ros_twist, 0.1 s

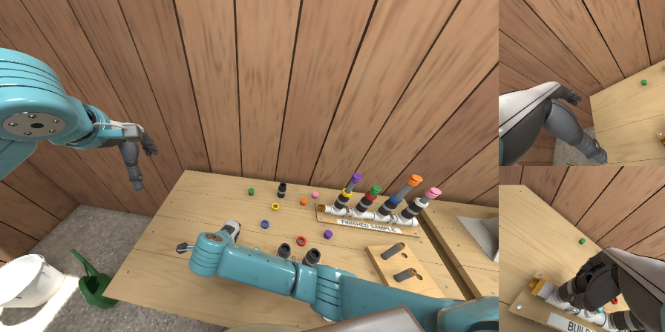R 370 9 126, 0 0 -100, 86 -51 0, 32, tips 15 22 124, 21 69 125, 4 70 125. L 441 172 439, 0 0 -100, -100 0 0, 96, tips 15 12 123, 21 -106 124, 4 -106 125. Base. Camera 122 -14 701, 72 -13 -68, -17 -98 0

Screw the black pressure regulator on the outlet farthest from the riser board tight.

right_twist: {linear: {x: 0.000, y: 0.000, z: 0.000}, angular: {x: 0.01, y: 0.01, z: 0.13}}
right_gripper: {position: 0.017}
right_thumb: {thumb_x: -0.008, thumb_y: -0.023, thumb_z: 0.010}
right_index: {index_x: -0.008, index_y: 0.010, index_z: 0.008}
right_middle: {middle_x: -0.002, middle_y: 0.019, middle_z: 0.009}
left_twist: {linear: {x: 0.000, y: 0.000, z: 0.000}, angular: {x: 0.00, y: 0.00, z: 0.00}}
left_gripper: {position: 0.096}
left_thumb: {thumb_x: 0.000, thumb_y: 0.000, thumb_z: 0.000}
left_index: {index_x: 0.000, index_y: 0.000, index_z: 0.000}
left_middle: {middle_x: 0.000, middle_y: 0.000, middle_z: 0.000}
cmd_vel: {linear: {x: 0.000, y: 0.000}, angular: {z: 0.00}}
